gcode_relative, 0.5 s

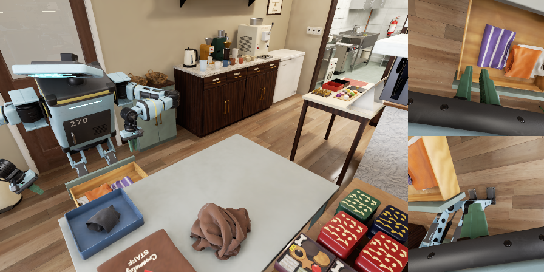R 248 -348 793, 8 41 -91, 3 -91 -41, 0. L 377 134 916, 5 -7 -100, -1 -100 7, 14. Base. Camera 1454 -271 1649, -64 57 -51, 66 75 0

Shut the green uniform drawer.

T1 G91 G1 X-41.2 Y54.6 Z-41.8 A5.6 B0.6 C0.5 S0.0
T2 G91 G1 X5.3 Y15.9 Z37.8 A1.5 B-2.9 C-0.1 S21.7
